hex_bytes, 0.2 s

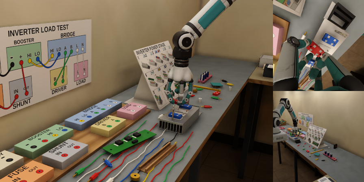R 198 430 1253, 1 100 -1, 60 -1 -80, 42, tips 0 -45 147, -20 7 93, 12 16 149, -13 18 147, -24 -7 147. Base. Camera 523, 1 30 95, 100 -5 0

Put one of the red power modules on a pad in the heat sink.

8668EE8477F57F4556D2F800800800800800800800800800800800800800800800800800800
